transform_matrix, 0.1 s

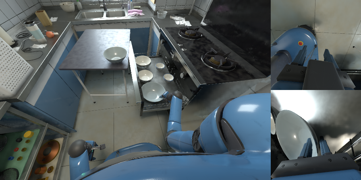R 531 -404 65, 51 13 -85, -72 -47 -50, 28. L 230 222 127, 2 0 -100, 97 -26 2, 60. Base. Head -15 53. Camera 102 -19 878, 58 -16 -80, -26 -97 0
right matrix: 0.469 -0.722 0.508 0.531 -0.871 -0.475 0.128 -0.404 0.149 -0.503 -0.852 0.065; gripper: 0.028
left matrix: 0.256 0.967 0.019 0.230 0.967 -0.256 -0.001 0.222 0.004 0.018 -1.000 0.127; gripper: 0.060
base: 0.000 0.000 0.000
head: -0.261 0.925

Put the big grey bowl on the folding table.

right matrix: 0.468 -0.722 0.509 0.530 -0.871 -0.475 0.128 -0.404 0.150 -0.503 -0.851 0.065; gripper: 0.000
